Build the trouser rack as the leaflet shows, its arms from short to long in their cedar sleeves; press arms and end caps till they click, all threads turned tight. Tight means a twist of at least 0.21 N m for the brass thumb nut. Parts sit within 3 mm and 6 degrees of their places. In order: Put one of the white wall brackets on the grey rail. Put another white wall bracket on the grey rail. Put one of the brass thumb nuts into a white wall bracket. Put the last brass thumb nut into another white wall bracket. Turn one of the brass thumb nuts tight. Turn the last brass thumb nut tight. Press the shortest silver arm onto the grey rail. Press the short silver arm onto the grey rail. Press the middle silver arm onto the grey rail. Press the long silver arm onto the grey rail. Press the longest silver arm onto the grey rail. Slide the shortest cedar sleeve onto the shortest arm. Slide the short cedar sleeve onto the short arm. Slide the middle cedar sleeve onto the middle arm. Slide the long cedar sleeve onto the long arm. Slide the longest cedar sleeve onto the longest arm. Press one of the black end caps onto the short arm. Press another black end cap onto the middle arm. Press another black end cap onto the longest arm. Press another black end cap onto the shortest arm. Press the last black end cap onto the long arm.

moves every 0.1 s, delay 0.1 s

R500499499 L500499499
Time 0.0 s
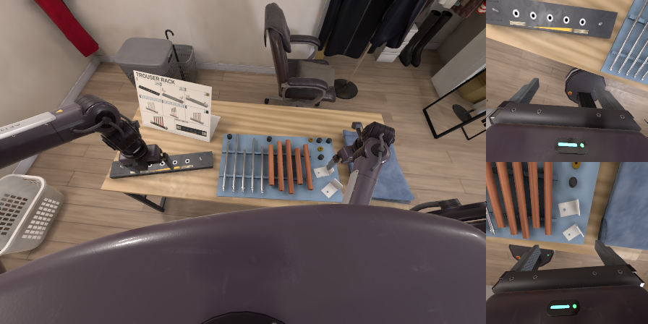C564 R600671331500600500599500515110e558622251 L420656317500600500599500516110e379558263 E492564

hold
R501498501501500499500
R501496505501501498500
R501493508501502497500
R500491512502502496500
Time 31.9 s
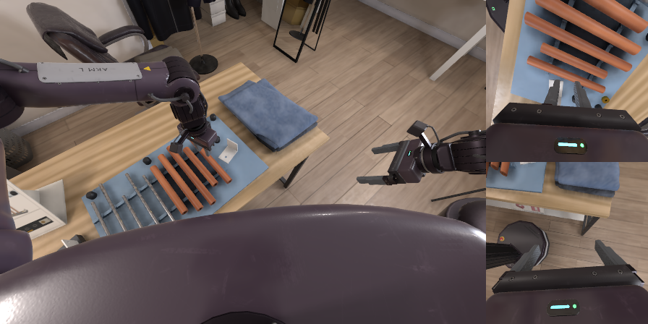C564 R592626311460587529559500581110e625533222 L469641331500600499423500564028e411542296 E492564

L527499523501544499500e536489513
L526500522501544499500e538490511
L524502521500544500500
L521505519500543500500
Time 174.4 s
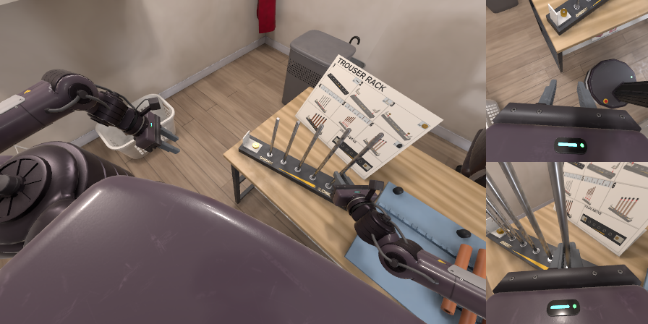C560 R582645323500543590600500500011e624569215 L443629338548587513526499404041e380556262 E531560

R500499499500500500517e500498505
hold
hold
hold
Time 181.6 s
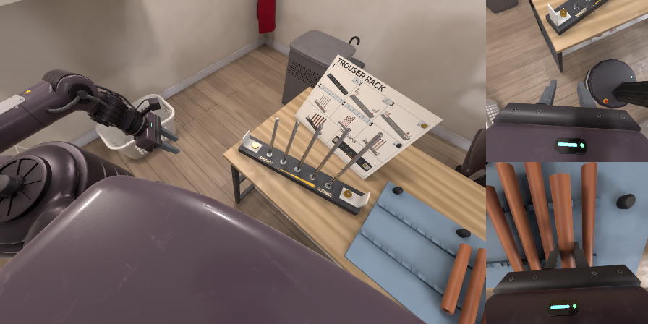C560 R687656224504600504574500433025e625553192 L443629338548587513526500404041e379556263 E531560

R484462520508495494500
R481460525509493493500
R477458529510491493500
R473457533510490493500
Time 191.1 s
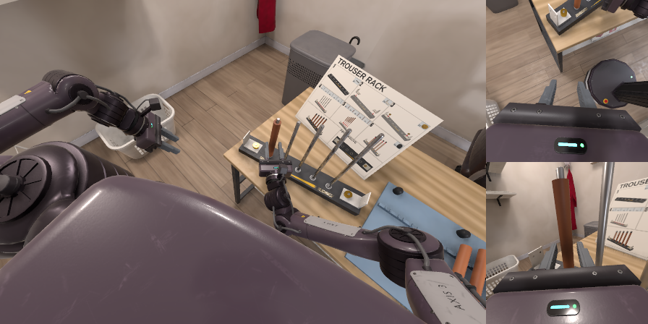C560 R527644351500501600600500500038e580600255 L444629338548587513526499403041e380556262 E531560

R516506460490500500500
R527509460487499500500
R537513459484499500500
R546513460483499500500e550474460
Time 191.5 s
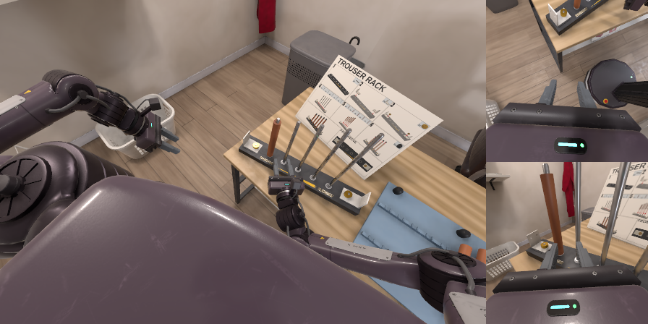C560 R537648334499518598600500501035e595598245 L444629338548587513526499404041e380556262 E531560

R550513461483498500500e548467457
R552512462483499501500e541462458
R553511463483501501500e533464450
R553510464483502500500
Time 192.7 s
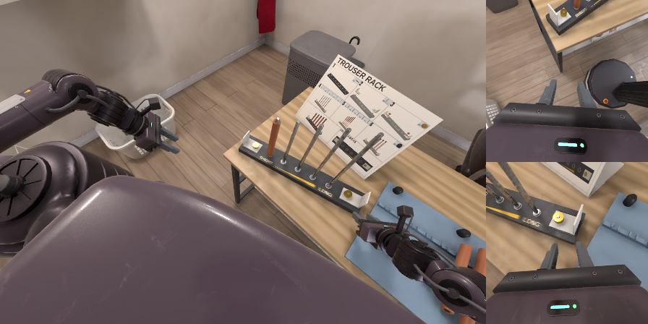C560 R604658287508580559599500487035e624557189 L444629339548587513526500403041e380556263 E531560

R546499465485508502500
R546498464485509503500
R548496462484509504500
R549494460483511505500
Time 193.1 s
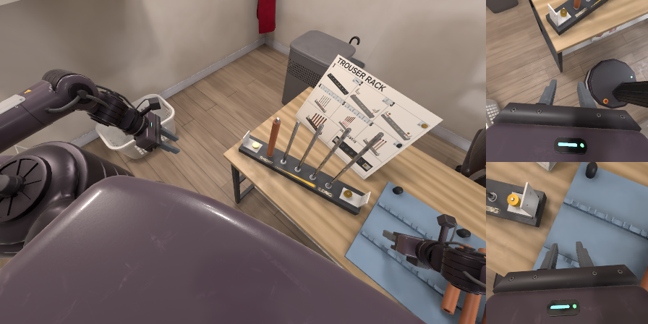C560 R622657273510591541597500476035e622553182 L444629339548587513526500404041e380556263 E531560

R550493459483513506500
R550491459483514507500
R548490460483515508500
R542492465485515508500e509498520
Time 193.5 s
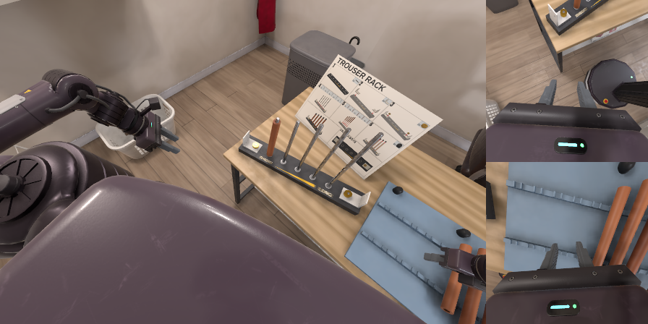C560 R647653253505599512589501454035e622551182 L444629339548587513526500404041e380556263 E531560

R535495472489515506500e509497521
R528502480494514503500
R519509487497512501500
R510512493499508500500
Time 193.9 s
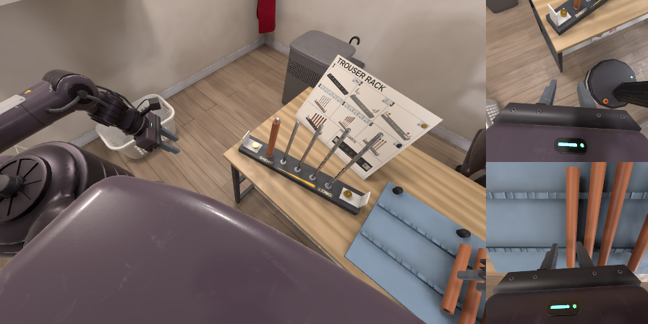C560 R658654244500600501579501438035e624551187 L443629339548587513526500404041e380556263 E531560

R504511498500504499500
R500506500500502499500
hold
R500499500
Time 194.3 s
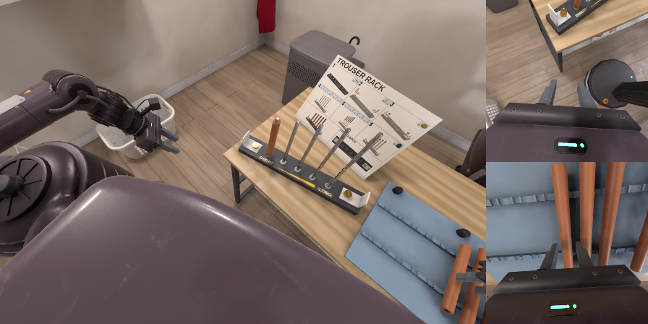C560 R660658243500600500575500434035e624552189 L443629338548587513526500404041e380556263 E531560

hold
R500500500
R499506500
R499513500
R499520500
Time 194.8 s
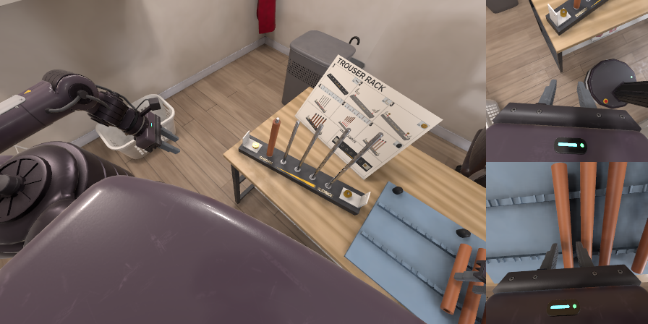C560 R660661244500600500575500434035e625553191 L443629339548587513526500404041e380556263 E531560

R499525500501500500500
R500521499
R500513499
R499505499
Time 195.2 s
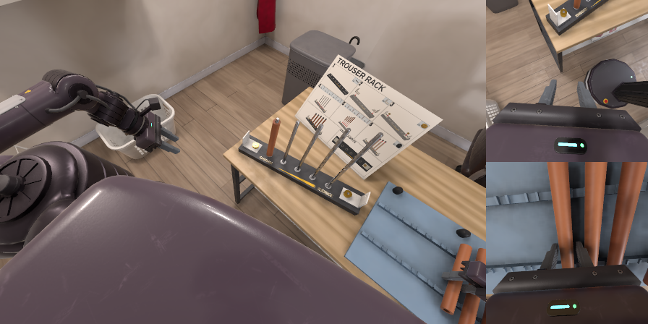C560 R660670244500600501575500433035e625556194 L443629338548587513526500404041e379556263 E531560

hold
hold
R500499500500500500465
hold
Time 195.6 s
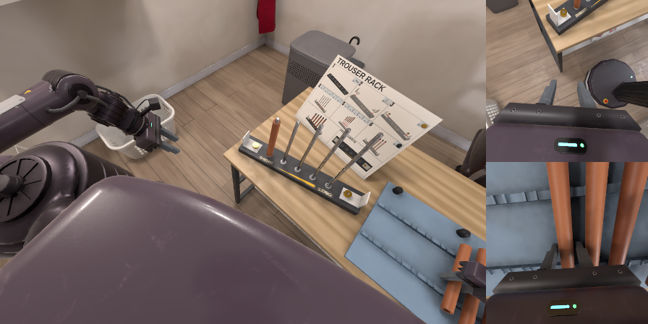C560 R660670244500600501575500433035e625556195 L443629338548587513526500404041e380556263 E531560

hold
hold
hold
hold
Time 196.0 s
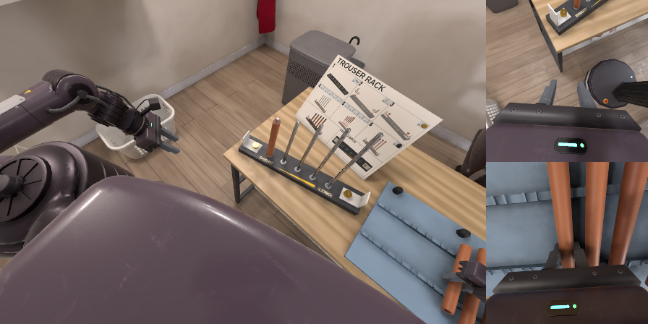C560 R660670244500600500575500433025e625556195 L443629338548587513526500404041e380556263 E531560

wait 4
R499499500
R498499501
hold
R499499500
R499499500500500500500
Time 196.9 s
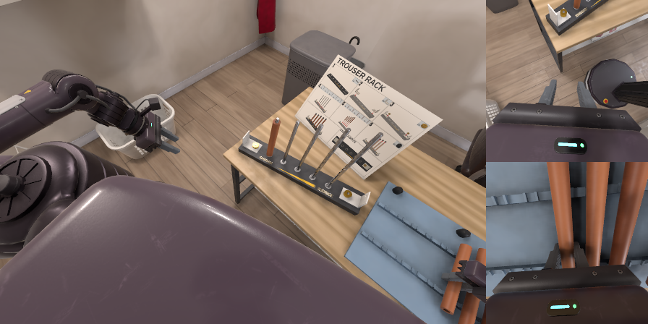C560 R660670244500600500574500433025e625556195 L443629339548587513526500404041e380556263 E531560

R499498500
R499492500
R499485499
R500476499501499499500
R499467500502498498500
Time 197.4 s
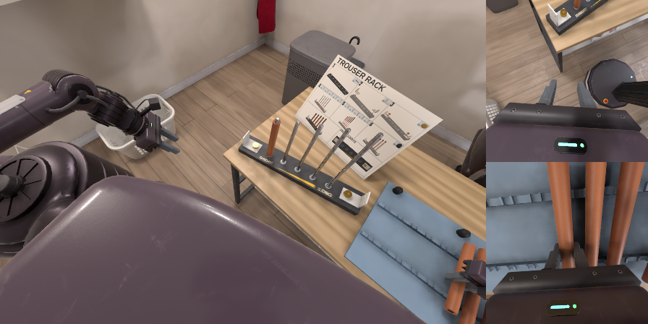C560 R660666244500600500575500433025e625555193 L443629338548587513526500404041e379556263 E531560

R494460505505494496500
R488455511508489494500
R479453518511483493500
R472453525512479493500
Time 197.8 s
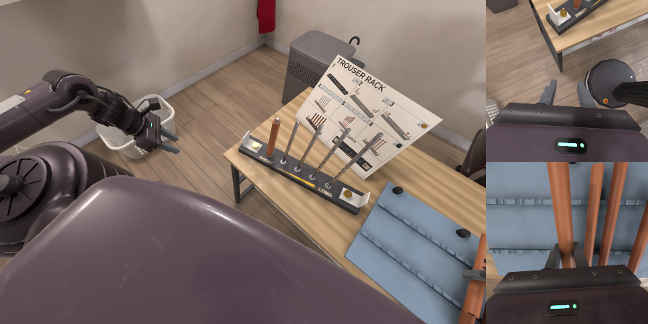C560 R656647248507599511583500444025e622551181 L443629338548587513526500404041e379556263 E531560

R467454530513477493500
R464456533514475494500
R462458535515475496500
R460459535515476498500e492502490
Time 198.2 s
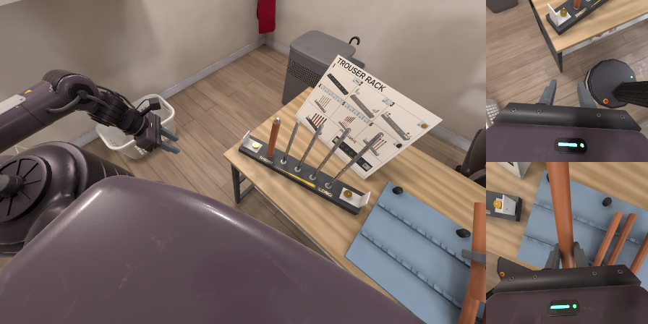C560 R641627261509594534597499477025e616549169 L444629339548587513526500403041e380556263 E531560

R459460536515477499500e496503495
R458461537515479500500e499502500
R457462537515481502500e502501504
R456463537515482503500
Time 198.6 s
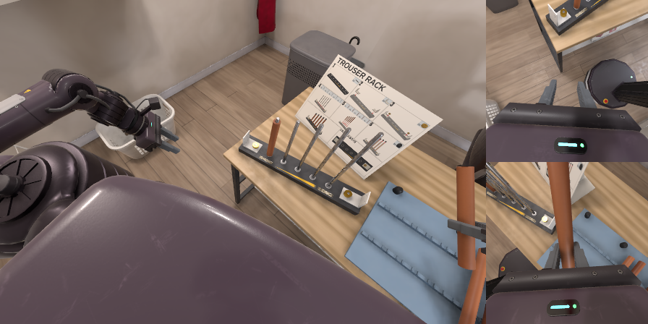C560 R623610277495584555599499510025e614549166 L444629339548587513526500404041e380557263 E531560

R457464537515485503500
R457464538515487504500
R456465538515490504500
R456467538514492505500
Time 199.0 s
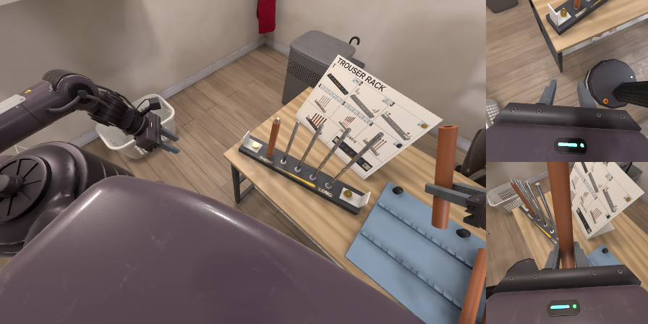C560 R603594294477569569595500532025e617549170 L444629339548587513526500404041e380556263 E531560

R456468539514495506500
R456469540515498506500
R456471540515501505500
R457473540514503505500e512493538
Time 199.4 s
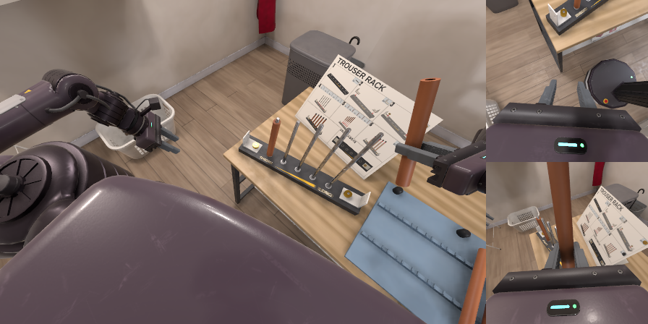C560 R581579313467549581593499538025e623547184 L444629339548587513526500404041e380556263 E531560

R459476539514505505500e512493543
R461480538514507505500e510498546
R464485535513508505500e507502551
R467489532513509504500e503503555
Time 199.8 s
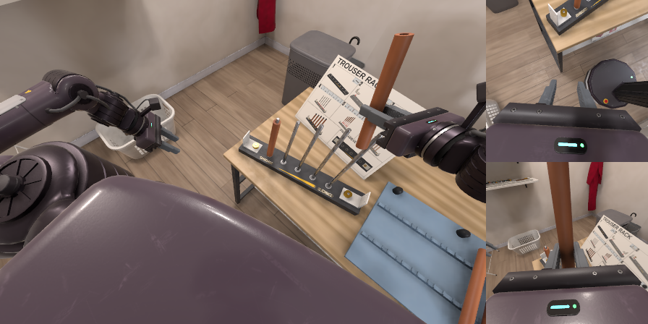C560 R565571328471531590595500531025e627545199 L444629338548587513526500404041e380556263 E531560

R470492530512510503500e499508555 Le500501501
R472496527511510502500e495514554 Le500499501
R477499522510509502500e491516549
R483503517508509501500
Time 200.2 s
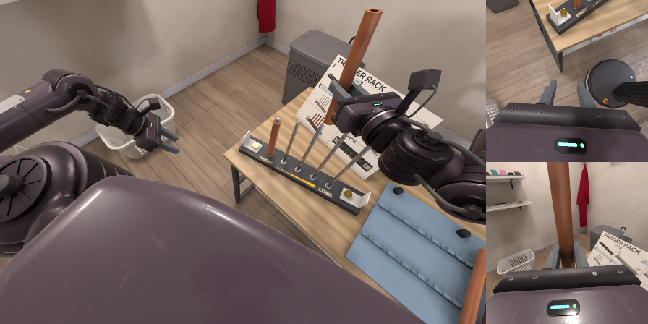C560 R551568341482514597598500518025e626548222 L444629338548587513526500404041e380557262 E531560

R487505513507508501500
R488506511506507501500
R489507509506506500500
R490509508505505500500e484508532
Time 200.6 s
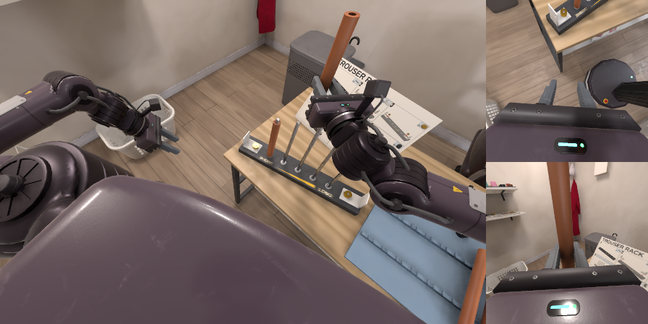C560 R544571348494503600600500506025e619557242 L444630338548587513526500404041e380556262 E531560

R492513507504505500500
R493516506503504500500
R496515503
R498512500
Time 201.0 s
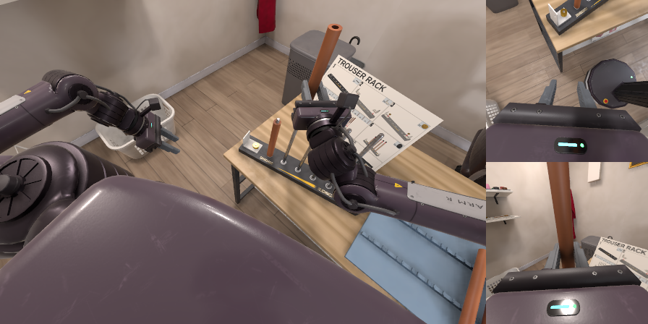C560 R541578351499499600600499501025e612560252 L444629338548587513526499404041e380556262 E531560

R500506498500501501500
hold
hold
hold
hold
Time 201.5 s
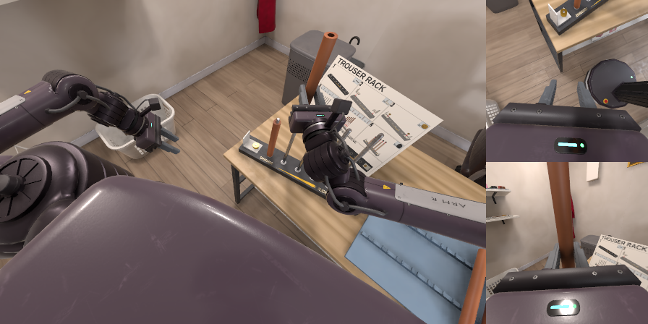C560 R541579351500500600600500500025e611561253 L444629338548587513526499404041e380556262 E531560

hold
R501499498
hold
R501499498
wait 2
R500502498
R500504497e498499504
R500505497
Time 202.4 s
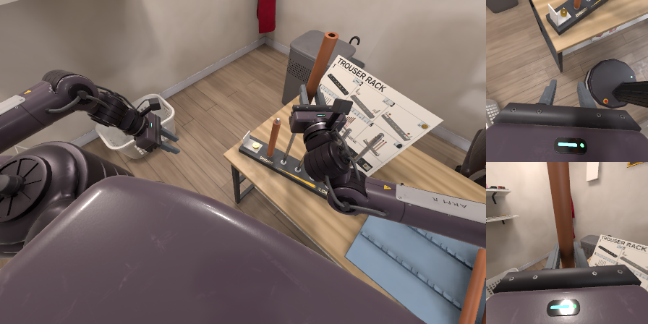C560 R541580351500500600600500500025e612562252 L444629338548587513526500404041e380556262 E531560

R500505498
R500506498
R500505499
R500504499
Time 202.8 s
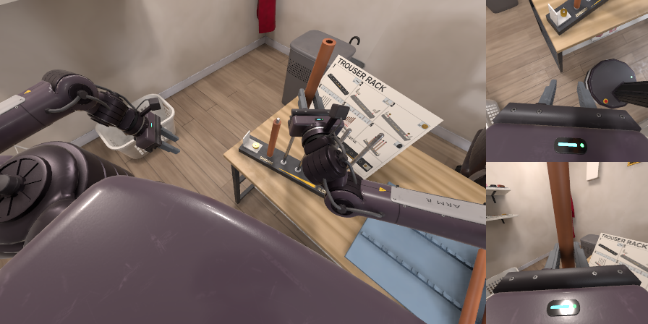C560 R541583350500500600600500500025e611562253 L444629338548587513526500404041e380556262 E531560

R500504498
R500503498
hold
hold
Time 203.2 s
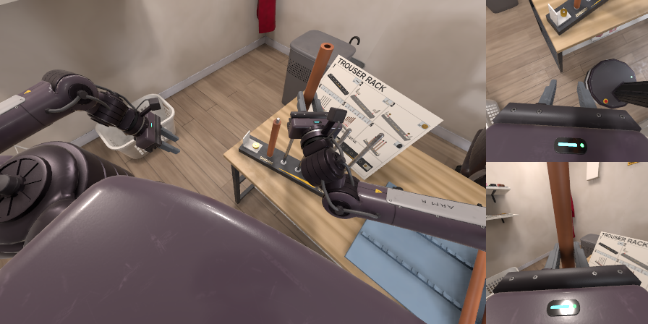C560 R541584351500499600600500500025e610563254 L444629338548587513526500404041e380556262 E531560

hold
R500507498
R500517498
R501529499e492514505
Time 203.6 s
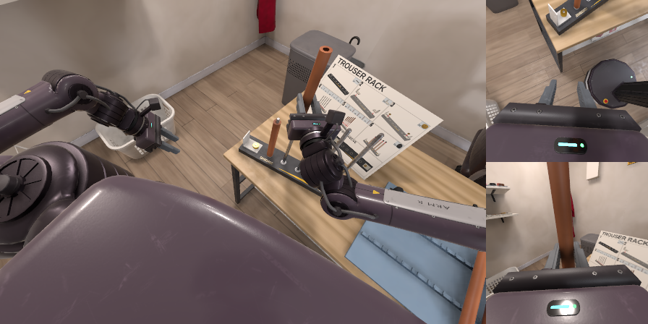C560 R541588351500500600600500500025e609565254 L444629338548587513526500404041e380556262 E531560

R501539499e489518506
R500548498e486525505
R500554498e485536498
R500556498e483541493
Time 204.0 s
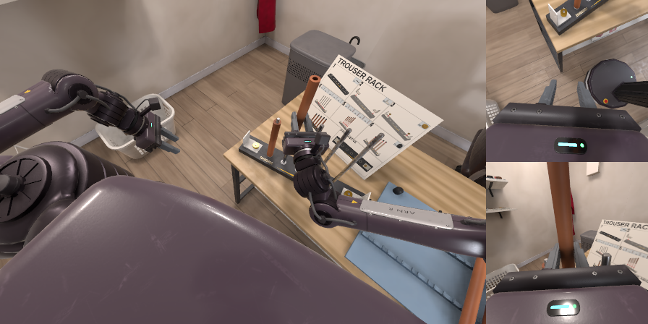C560 R541606351500499600600500500025e605572256 L444629338548587513526500404041e380556262 E531560

R500555498
R500552498e481536490
R500547499
R500538498
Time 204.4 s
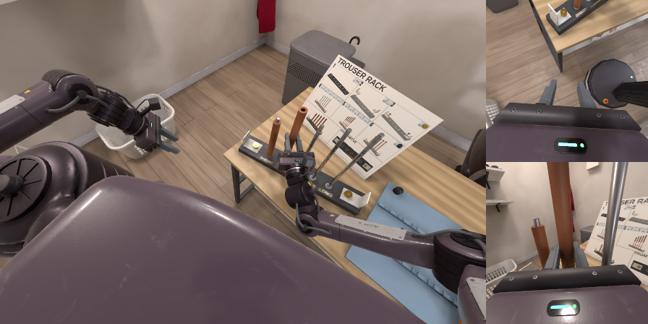C560 R541632351500499600600500500025e595592251 L444629338548587513526500404041e380556262 E531560

R500527499
R501518499500500500500
R500512498
R500508498
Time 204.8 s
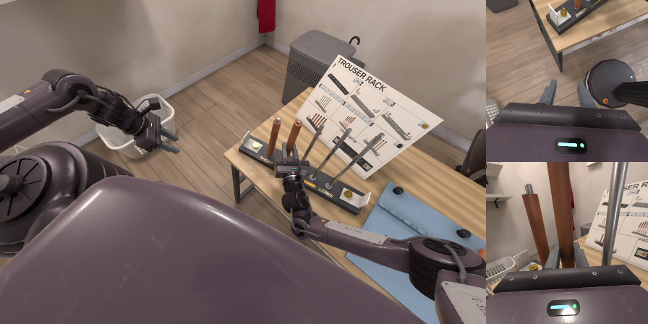C560 R541641351500499600600500500025e592597250 L444629338548587513526500404041e380556262 E531560

R501505499
R500502499
hold
hold
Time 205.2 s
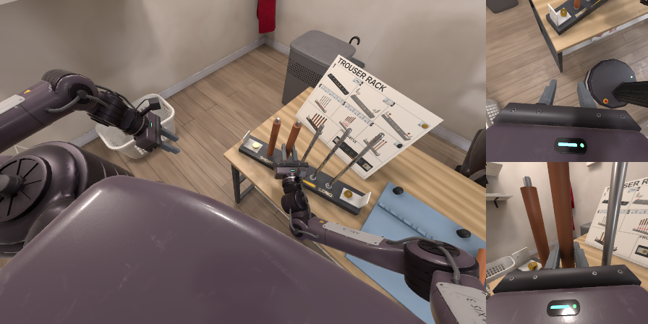C560 R541643351500499600600500500025e590598250 L444629338548587513526500403041e380556263 E531560

hold
R501500499500500500514
hold
hold
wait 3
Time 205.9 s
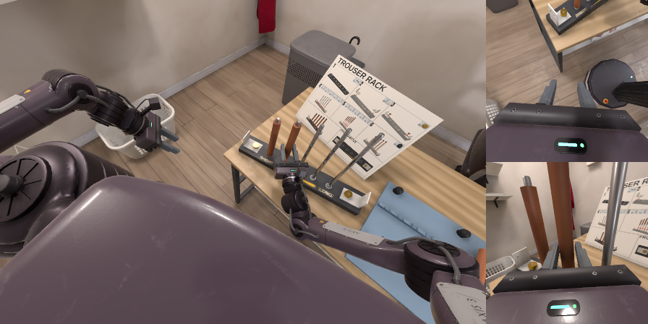C560 R541643351500499600600500500039e590598249 L444629338548587513526499404041e380556262 E531560

hold
hold
R500499492
R500499484
R500499474499500500500e508504484
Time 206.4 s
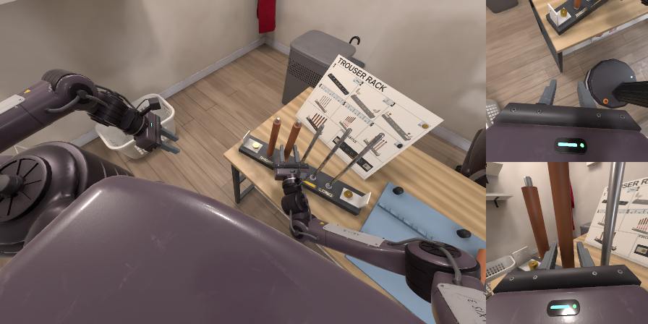C560 R541643349500499600600500500039e591598249 L444629338548587513526499404041e380556262 E531560

R501500467498500500497e512507475
R506501460495499500500e520505467
R513502456492499500500e528495465
R524502455489499500500e535482467
